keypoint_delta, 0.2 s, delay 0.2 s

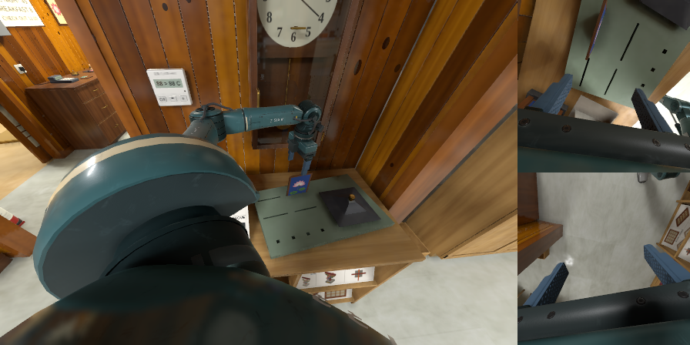R 451 280 -445, 0 100 0, -52 0 86, 110. L 149 420 525, -1 100 2, 39 3 -92, 86. Base. Head 59 41. Camera 1417, 0 66 75, 100 0 0

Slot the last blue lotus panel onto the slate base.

R500500500 L544569526487500500515498509 B500500500 E499500
